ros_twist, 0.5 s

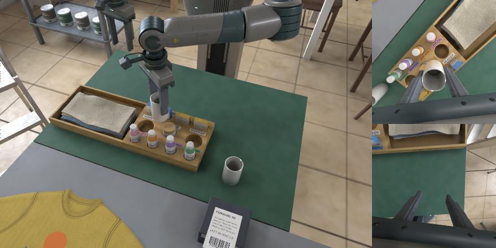R 429 -262 928, 0 0 -100, -18 -98 0, 66. L 664 11 916, -1 1 -100, -57 -82 0, 54. Camera 1239 329 1579, -61 -24 -76, -38 92 2

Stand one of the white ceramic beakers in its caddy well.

right_twist: {linear: {x: 0.000, y: 0.000, z: 0.000}, angular: {x: 0.00, y: 0.00, z: 0.00}}
right_gripper: {position: 0.066}
left_twist: {linear: {x: 0.017, y: -0.076, z: -0.056}, angular: {x: 0.00, y: 0.00, z: 0.00}}
left_gripper: {position: 0.050}
